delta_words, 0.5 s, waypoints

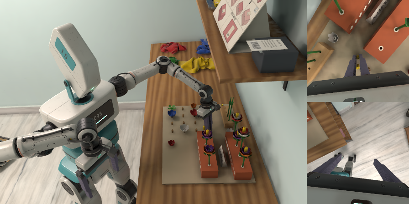R -250 824 608, 0 100 0, -59 0 -81, 128. L 243 1123 1154, 10 99 -10, -73 0 -68, 13. Base. Camera 1164, -5 61 79, 100 8 0

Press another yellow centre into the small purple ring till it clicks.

L up 39 near 2 close 13 B500500500
